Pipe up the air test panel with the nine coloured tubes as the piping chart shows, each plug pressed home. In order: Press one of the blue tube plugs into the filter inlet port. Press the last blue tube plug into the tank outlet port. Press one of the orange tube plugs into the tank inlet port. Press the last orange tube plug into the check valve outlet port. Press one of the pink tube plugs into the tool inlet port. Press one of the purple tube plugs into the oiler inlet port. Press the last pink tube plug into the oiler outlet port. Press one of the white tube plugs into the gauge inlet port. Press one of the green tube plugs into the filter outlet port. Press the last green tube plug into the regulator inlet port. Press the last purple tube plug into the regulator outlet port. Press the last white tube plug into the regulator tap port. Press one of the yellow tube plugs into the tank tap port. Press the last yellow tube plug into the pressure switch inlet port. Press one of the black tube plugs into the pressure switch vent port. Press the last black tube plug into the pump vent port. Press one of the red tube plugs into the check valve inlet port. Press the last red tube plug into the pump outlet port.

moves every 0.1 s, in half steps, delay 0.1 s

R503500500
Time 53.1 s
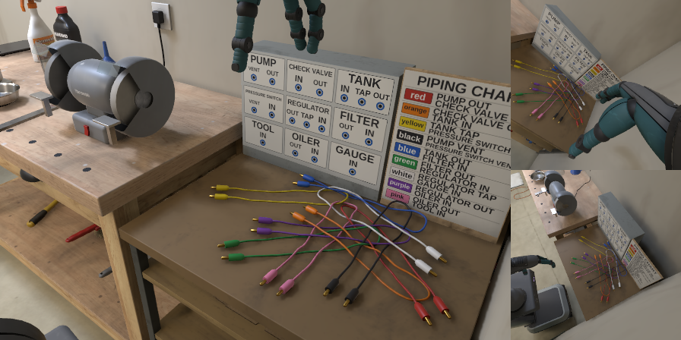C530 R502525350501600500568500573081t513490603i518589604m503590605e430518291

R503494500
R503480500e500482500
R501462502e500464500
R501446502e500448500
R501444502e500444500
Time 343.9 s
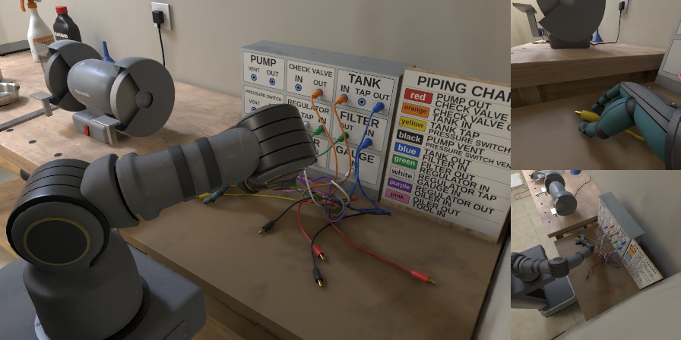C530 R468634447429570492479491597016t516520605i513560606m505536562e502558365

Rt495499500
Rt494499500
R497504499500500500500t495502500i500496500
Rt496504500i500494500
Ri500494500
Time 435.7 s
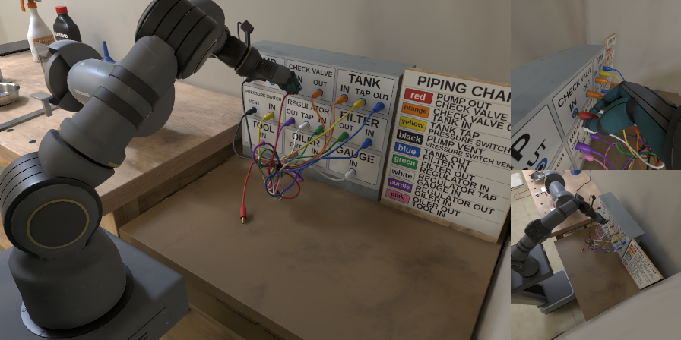C530 R518578471544571554577500436003t513528604i513548605m506538553e472529385

R503498505
hold
hold
hold
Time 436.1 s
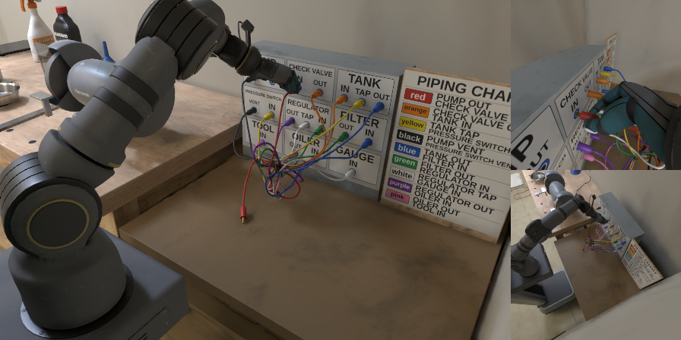C530 R518578471544572554577500436003t513528604i513549606m506538553e472529385

R503498505500502500500
R506496510500504500500
R509496514500508500500
R511498517500510500500
R509500518500514500500
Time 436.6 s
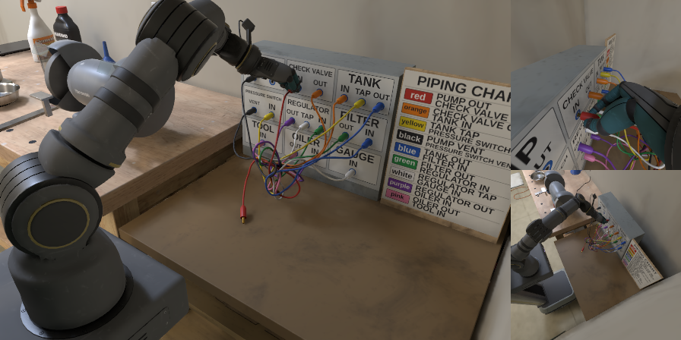C530 R518577472546572552575500434002t512528604i513549606m506538553e471531388

R509500518500514500500
R509500518502510499500
R509500518502506499500
R510502515t508518493
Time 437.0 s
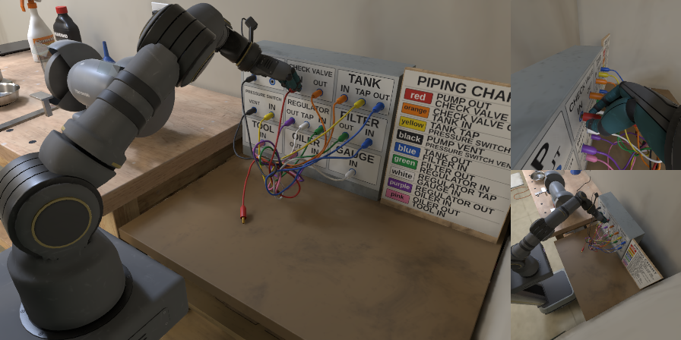C530 R519577473550572549570500428001t508530604i513550606m506538553e470534391

hold
Rt510517493
hold
Rt507517493
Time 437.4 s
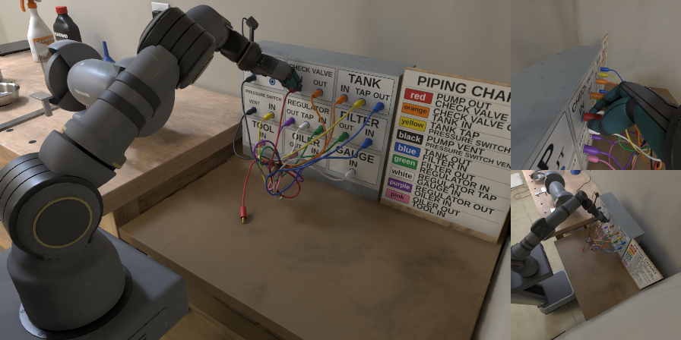C530 R519577474550572548569500428001t508531603i513550606m506538553e470535392

hold
hold
Rt505513496i503483494
Rt502505499i501494498
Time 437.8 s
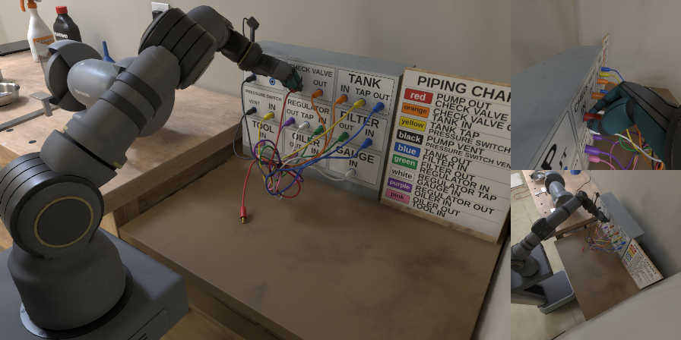C530 R520577474550572548569500428001t508530603i513551606m506538553e470535392

Rt500499500i500501500
Rt501499500i500501500
Rt501498500i500501500
Rt501497500i500501500
Rt501494500i499505499m500500501
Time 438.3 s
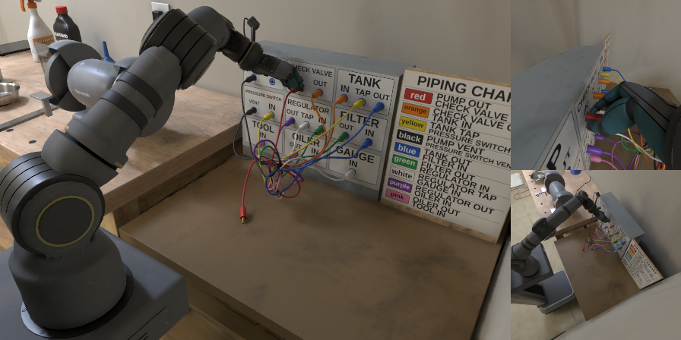C530 R520577475550571549569500428005t508529603i513553606m506538553e470536393

Rt503491501i500509499m500499504
Rt504493501i500507499
Rt504495501i500503500m499499506
Rt504496501m499500505
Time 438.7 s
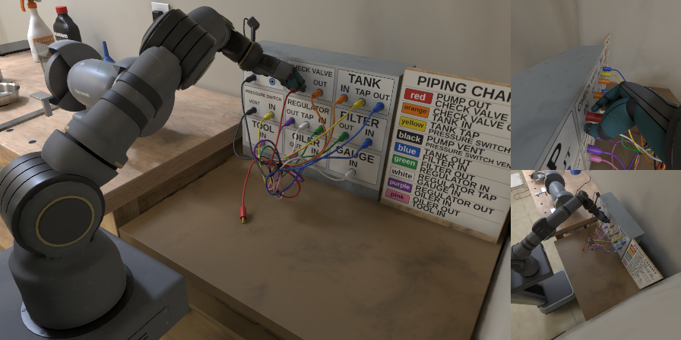C530 R520577475550571549569500428014t509522604i513561605m506537557e470535393

Rt505495501i500499500m500500505
R500498500t506495501m500500502
R498490497m500500502
R493480493t507495501
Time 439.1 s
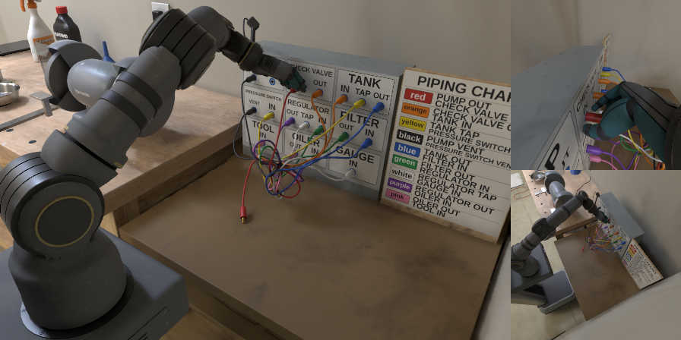C530 R520577475550572549569500428015t510521604i513560605m505536561e470535392

R485466484498500501500
R474456469497496502500t505497501
R456460450492490505500t500500501
R441470429485484510500t497502500
